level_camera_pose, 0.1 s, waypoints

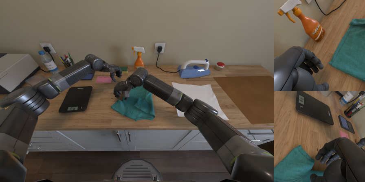R -94 503 398, -2 100 1, -92 -2 39, 33, tips 15 23 124, 21 71 125, 4 70 125, -13 71 122, -28 73 109. L -139 478 552, 5 100 7, -56 9 -83, 32, tips 15 -23 125, 21 -70 125, 4 -70 125, -12 -71 122, -28 -73 109. Base. Head 0 48. Camera 1480, 0 74 67, 100 0 0
R476626349498600501408498539033t500500500i500500500m500500500r500500500l500500500 L465619388505600507444509417032t500500500i500500500m500500500r500500500l500500500 B500500500 E500500

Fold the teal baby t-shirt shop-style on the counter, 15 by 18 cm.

R467634345500600500406500535033 L465619389505600507443509418032 B499500500 E499499
